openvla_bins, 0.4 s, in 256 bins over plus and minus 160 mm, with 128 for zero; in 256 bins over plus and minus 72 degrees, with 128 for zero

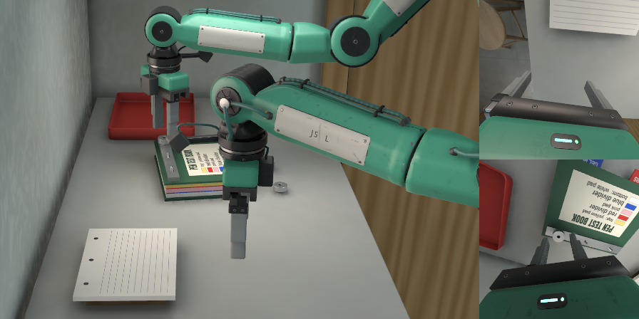R -154 -69 1647, -3 92 39, 62 32 -72, 42. L 0 102 1163, -2 92 39, 4 -39 92, 110. Base. Camera 668, 3 -92 -39

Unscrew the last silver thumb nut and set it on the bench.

127 144 135 128 128 128 98 128 128 128 128 128 128 255 128 128 128
